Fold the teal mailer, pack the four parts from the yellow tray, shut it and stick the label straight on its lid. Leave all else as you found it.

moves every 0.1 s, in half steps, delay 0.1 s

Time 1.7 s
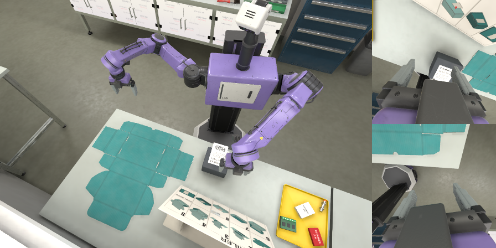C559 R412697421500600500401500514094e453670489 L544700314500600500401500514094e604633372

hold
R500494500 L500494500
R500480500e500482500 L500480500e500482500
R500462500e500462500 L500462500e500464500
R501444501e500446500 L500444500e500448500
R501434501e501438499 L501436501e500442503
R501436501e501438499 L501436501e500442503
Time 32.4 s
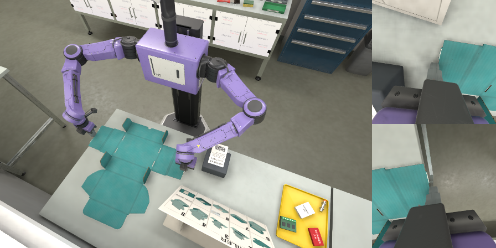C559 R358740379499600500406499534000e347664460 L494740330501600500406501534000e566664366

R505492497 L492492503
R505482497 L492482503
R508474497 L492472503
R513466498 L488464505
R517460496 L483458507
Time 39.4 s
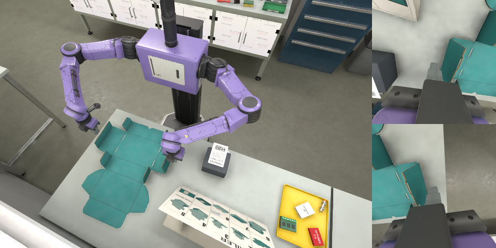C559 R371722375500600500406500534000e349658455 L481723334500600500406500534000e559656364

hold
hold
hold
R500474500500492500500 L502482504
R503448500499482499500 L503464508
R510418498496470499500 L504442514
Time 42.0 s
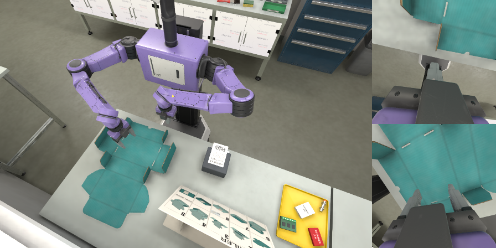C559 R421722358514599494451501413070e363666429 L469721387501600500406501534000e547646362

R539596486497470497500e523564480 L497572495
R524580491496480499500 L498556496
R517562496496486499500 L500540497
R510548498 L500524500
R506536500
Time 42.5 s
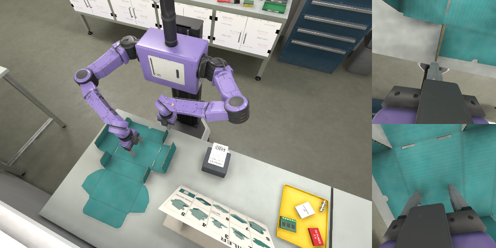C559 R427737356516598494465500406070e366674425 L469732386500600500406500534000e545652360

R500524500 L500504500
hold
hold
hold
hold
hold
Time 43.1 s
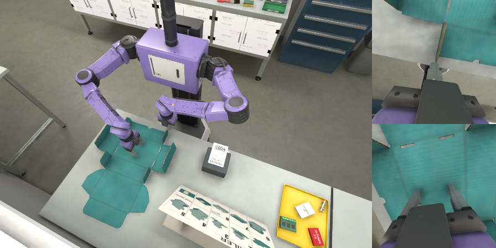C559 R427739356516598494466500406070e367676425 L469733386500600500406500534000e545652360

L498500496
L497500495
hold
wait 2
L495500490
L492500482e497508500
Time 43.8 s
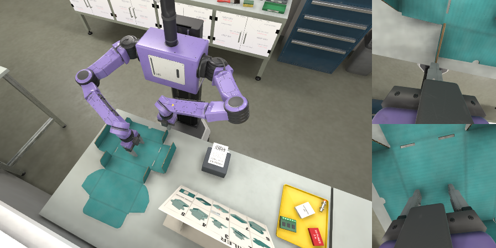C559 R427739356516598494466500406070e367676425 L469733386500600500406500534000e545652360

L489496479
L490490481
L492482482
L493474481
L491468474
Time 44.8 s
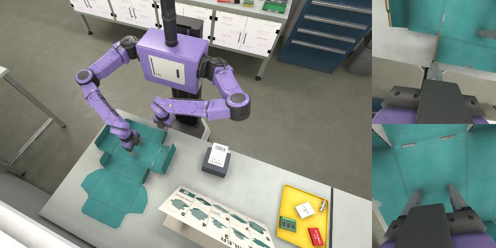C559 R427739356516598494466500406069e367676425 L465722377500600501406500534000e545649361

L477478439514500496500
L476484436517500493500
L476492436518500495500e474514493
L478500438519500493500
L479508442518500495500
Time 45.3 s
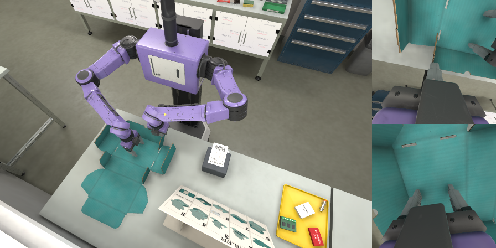C559 R427739356516598494466500406069e367676425 L461718366505599513406500534000e541649360

L481512449515500495500
L486514461512500495500
L491514471508500497500
L494514479507500498500
L496510486
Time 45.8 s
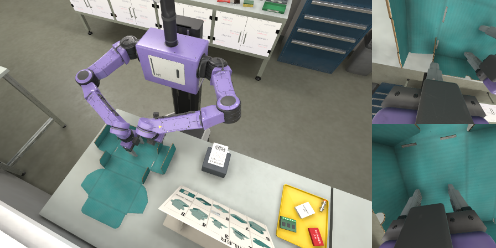C559 R427739356516598494466500406069e367676425 L458719359507598521406500534000e536651359

L495494490496502502500
L494478486488502505500e506490502
L482464457481500510500e503488503
L470462422478500513500e492494501
L458474393481500512500e474502499
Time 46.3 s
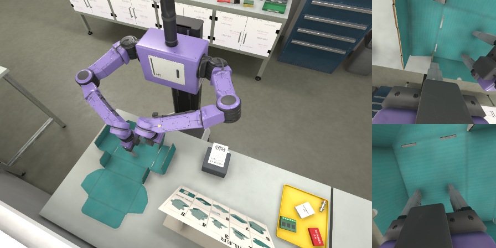C559 R427739356516598494466500406069e367676425 L456715353504599513406499535000e536650360

L455488379485500514500e464518495
L453502373488498513500e454526494
L453510373489498512500e445528496
L452514370489498512500e435532498
L453516373489500512500e426536502
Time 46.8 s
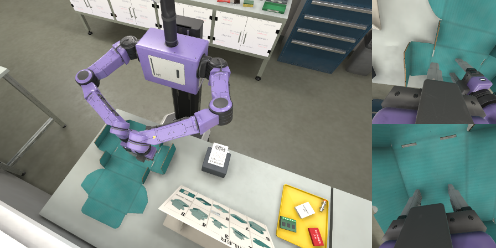C559 R427739356516598494466500406069e367676425 L447714329495600505406494534000e526654359

L453520373489500512500e414540507
L456530378489500512500e407542514
L466558400e411550520
L479586428e427560519
L489594461
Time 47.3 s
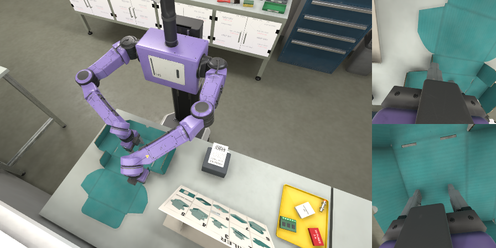C559 R427739356516598494466500406069e367676425 L439721307489599500407490535000e508663362

L498584485
L501556499
L503530505
L503508508
L504494511499500499500
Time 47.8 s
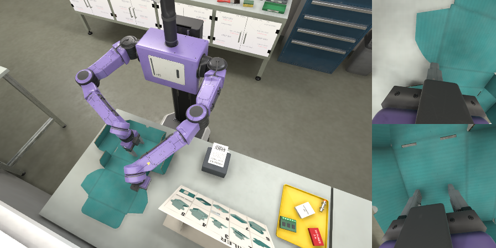C559 R427739356516598494466500406069e367676425 L439732306489599499407490535000e508668362

L505484512498500496500
L505476515497500495500
R500518500500500500500 L507472522497500495500
L509466526495500493500
L512464535488500495500
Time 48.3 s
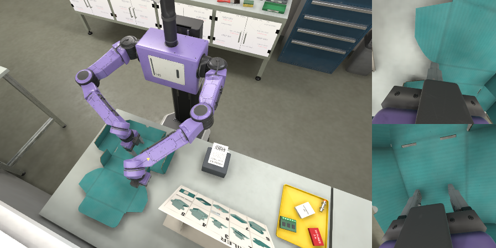C559 R428739356516599494466500406070e367676425 L440727309491600495406493535000e513664360

R499518499 L514464539483498495500
L517470547479500497500e566460492
L519474551479500500500
L522482557479500503500
L522488560479500506500
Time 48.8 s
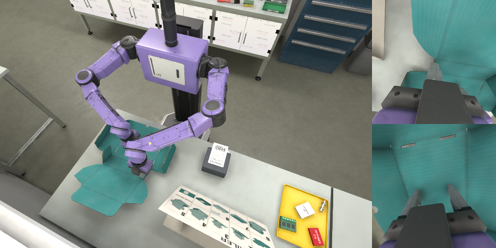C559 R428739356516599494467500406070e367676425 L444719317492598479406500535000e525655359

L521496561481500507500
L519502560481500507500e553480504
L519510557483500507500e546490503
L517516550485500505500
L517522542488500505500
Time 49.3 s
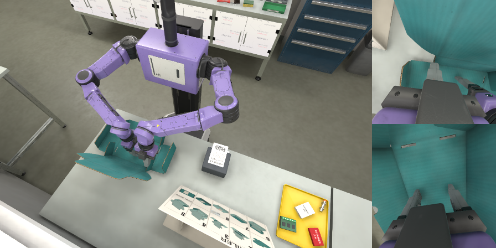C559 R428739356516599494467500406070e367676425 L448717329487593465406500535000e536650360

L512524532489500504500
L508526521
L505528510
L500528500
L500530494
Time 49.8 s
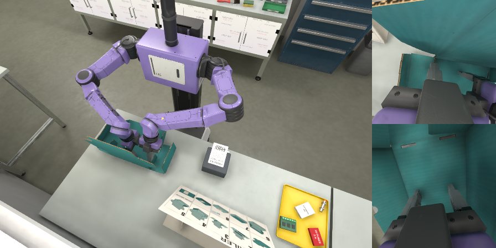C559 R428739356516599494467500406070e367676425 L449719334485590460406500535000e539650360

hold
hold
hold
hold
R492498503501502501500 L498522493
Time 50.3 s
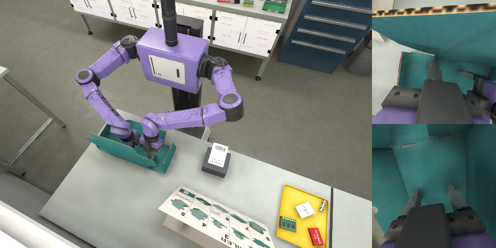C559 R428739357516598494466500406069e367676425 L450720335485591460406500535000e539650360

R484476512500502503500 L501520499
R473444527499502507500e472466526 L501520501
R468414539498504509500 L502518504e504508498
R468404560498502511500 L503520505e501510499
R468410576498502514500 L502520507e501512499
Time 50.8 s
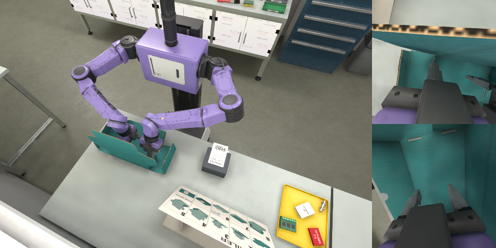C559 R423728363512599493465497406070e362670430 L450720335485590460406500535000e539650360

R466416587497502516500 L503522508e500514497
R459428592495502517500 Le500510497
R440450591494502519500
R424476582494502519500 L503522508
R427510558497500516500
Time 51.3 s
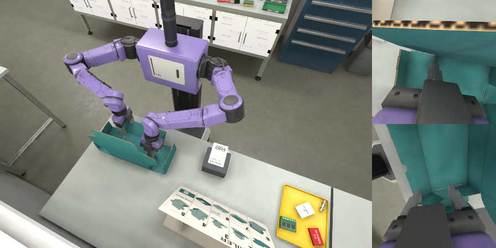C559 R413715380500599488465488407070e353661445 L450720335485590459406500535000e539650360

R444532533498500511500
R463532505
R478520486
R484504470
R485496463
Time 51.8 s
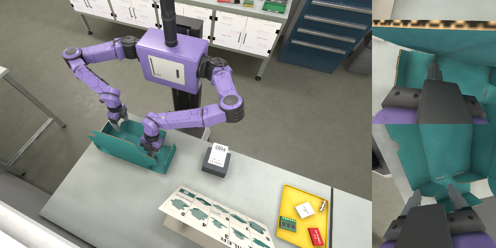C559 R406719383495599487465486407070e350662451 L450720335485590459406500535000e539650360

R482496454
R482498452e511508475
R481502449
R483506450
R482510452
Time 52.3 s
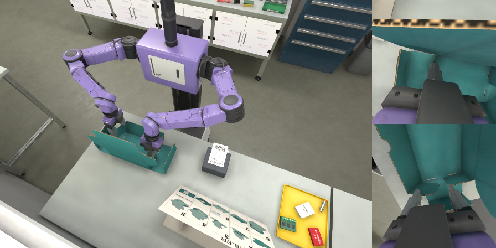C559 R403717375495599487465487407070e352662446 L450720335485590459406500535000e539650360

R483514453
R483518458
R487520464500500500500
R490522475508500497500
R493524483515500495500
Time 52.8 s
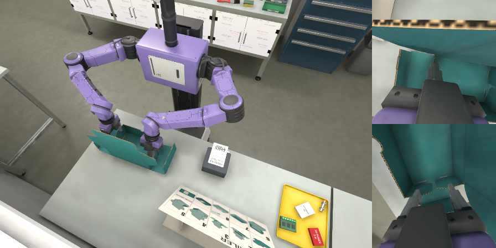C559 R400720366496599489465488407070e354663441 L450720335485590459406500535000e539650360

R497524492519500493500
R498524496518500492500
R500522497512500495500
hold
hold
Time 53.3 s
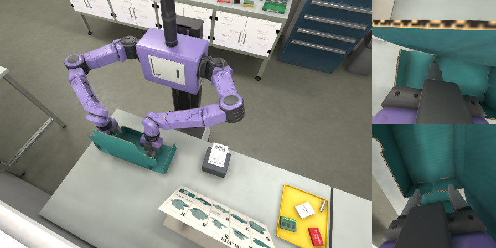C559 R399721365500600500465500406069e357663437 L450720335485590459406500535000e539650360

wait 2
L503504505
L508486509506500502530
L524460518512502513500
L541434520519504527500
L560432513523504537500e634518533
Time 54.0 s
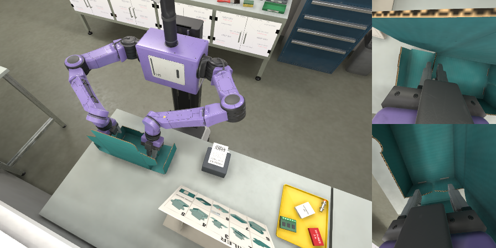C559 R399721365500600500465500406069e357663437 L452717338481591462406495535030e547649361

L569444500525504541540
L574460488527504542540
L573474481527504542534
L572490479527504542500
L568504477527504542500
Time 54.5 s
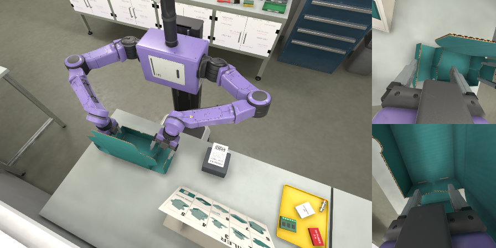C559 R399721365500600500465499406070e357663437 L466707338455587479413463534094e574657372

L567516476527506542500
L560526478525506544500
L541544493525504544500
L515562508524504542500
L473580516519502533500
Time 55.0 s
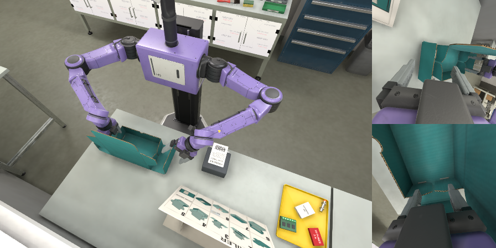C559 R399721365499600500465499406070e357663437 L477712335430571496431434528094e586665382

L439590515513500522500
L423584512506500511500e449528452
Re499514499 L424568507e450524453
L441534506
L459502507
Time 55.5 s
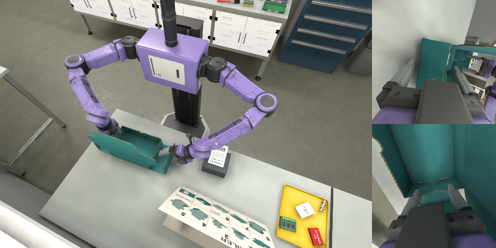C559 R399721365500600500465499406070e357663437 L466727337422562502440423523094e579670375

L473476506
L479462506497498500500
L478458507497496500500
L474458509496494502500
L474462509
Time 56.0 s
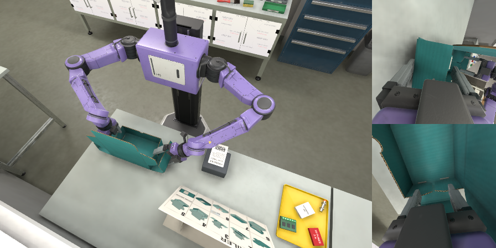C559 R399721365500600500465500406070e357664437 L461722339422562500440424523094e578667374

L472468510497496503500
L471472509497496503500
L469476510496494502500
L467486511
L465496512499496501500
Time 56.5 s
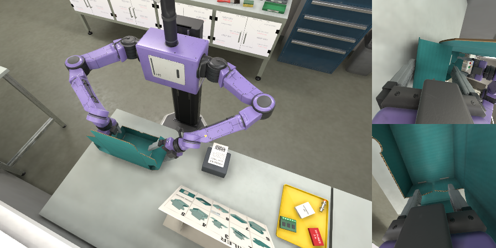C559 R399721365499600500465499406070e357664437 L456716341421561495440424523094e575664372

L469502510499498501500e482500487
L474504509
hold
hold
hold
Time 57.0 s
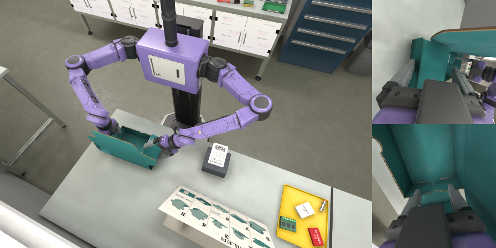C559 R399721365500600500465499406070e357664437 L451716343421561493440424523094e573664370

L496502499500500500470
hold
hold
hold
L499502499499500499496
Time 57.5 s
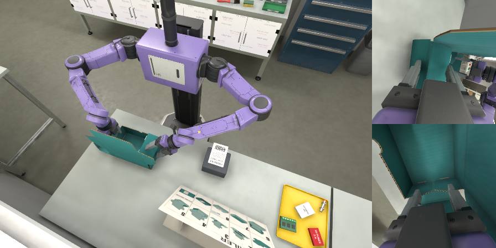C559 R399721365500600499465499406069e356664437 L451716343421561493439424523064e572664370

L496506502492496488500
L493512502484494475500
L490512502478492464500
L490514502474490461500
L487516502471490458500
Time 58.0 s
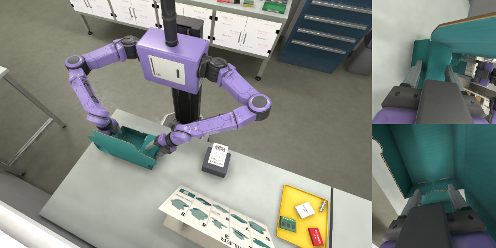C559 R399721365500600499465499406069e357664437 L450717343430570486429435527061e567658367

L489518501469490457500
L489520501469490457500e423464475
L493524499468492458495
L496526499468494458500
L501528499468496458493
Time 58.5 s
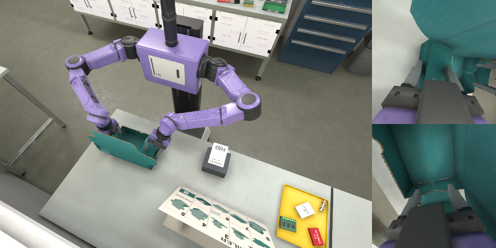C559 R399721365500600499465499406069e357664437 L449721344454582466413464533056e552650362

L503528497468496458500
L505528497469496459490
L507524495475498467500
L507524495485498478493
L510522495492500488500
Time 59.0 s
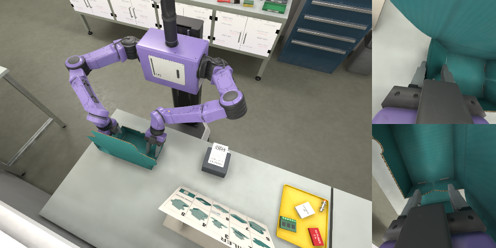C559 R399721365500600499465499406070e357664437 L450726343477582448407496535034e537645361

L510520495497500495490e496510496
L511516494e505512497
L511518494500500497490e505512497
L512518495
L511518494
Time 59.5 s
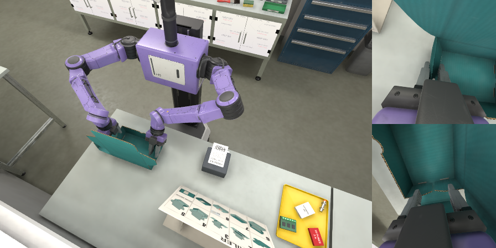C559 R399721365500600499465499406070e357664437 L451728343479581446407499536023e537646361

L510516495
hold
hold
L507510495
hold
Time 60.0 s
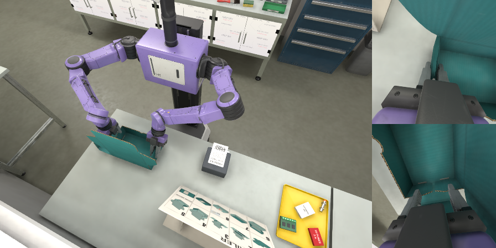C559 R399721365500600499465499406070e357664437 L452729343478581446407499536019e538647361

hold
hold
hold
hold
hold
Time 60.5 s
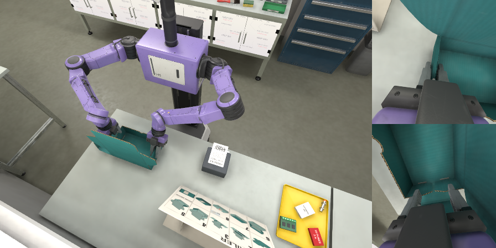C559 R399721365500600499465499406070e357664437 L452730343479581446407499536019e538647361

hold
hold
L504506496501498499495
hold
L504506496500498497495
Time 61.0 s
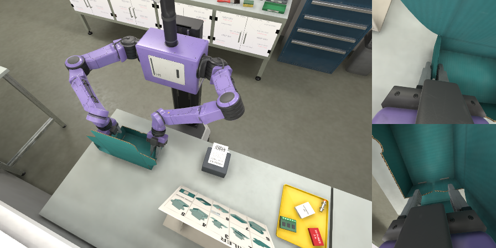C559 R399721365500600499465499406070e357664437 L452730343479582446407499535016e538647361

hold
L504506496500500497495
L504514496
L504522496
L504532496
